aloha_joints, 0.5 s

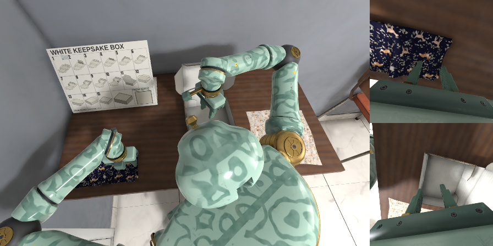R joints 131 53 -84 130 -108 123 -48, 412 -203 163, -1 0 -100, 100 -10 -1, 42. L joints 119 41 -99 119 -116 102 12, 482 154 40, 0 0 -100, -55 -83 0, 44. Torso joints 141. Base. Camera 150 106 764, 40 -30 -87, -63 -78 -2
[2.080, 0.720, -1.730, 2.080, -2.033, 1.775, 0.206, 0.40, 2.278, 0.928, -1.471, 2.262, -1.885, 2.152, -0.840, 0.38, 0.141, 0.000, 0.000, 0.000]

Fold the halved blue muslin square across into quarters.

[2.070, 0.715, -1.731, 2.089, -2.037, 1.768, 0.214, 0.40, 2.278, 0.928, -1.470, 2.262, -1.885, 2.151, -0.840, 0.38, 0.141, 0.000, 0.000, 0.000]
